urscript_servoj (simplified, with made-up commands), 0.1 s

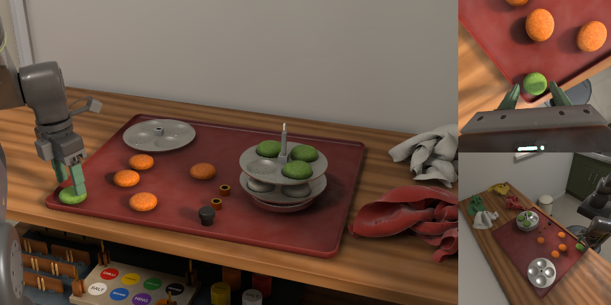R joints -113 44 92 -8 41 63, -53 490 48, 6 9 -99, 82 -58 0, 63. Torso joints 474. Base. Camera 502 -521 702, -19 86 -47, 98 21 -1
servoj([-1.9654, 0.7651, 1.6123, -0.1341, 0.7109, 1.1066])
rq_move(109)
set_torso([0.474])
set_base([0.000, 0.000, 0.0000])

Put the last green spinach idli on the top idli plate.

servoj([-1.9650, 0.7939, 1.6214, -0.1403, 0.6731, 1.1235])
rq_move(116)
set_base([0.000, 0.000, -0.0001])
